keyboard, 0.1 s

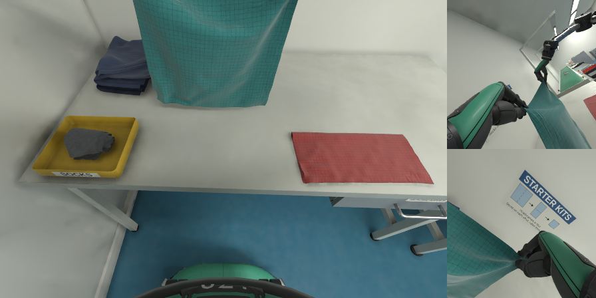R 150 122 513, 0 95 31, -1 -31 95, 0, tips 16 44 124, 23 51 126, 3 46 125, -12 47 122, -28 49 109. L -175 117 507, 74 64 20, -62 77 -16, 0, tips 14 -49 124, 22 -54 127, 2 -47 126, -12 -47 121, -27 -49 110. Base. Head 0 49. Camera 1309, 0 81 58, 100 0 0

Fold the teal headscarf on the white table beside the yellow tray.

R> a1 f3 w8 L> a1 f2 w8 q1
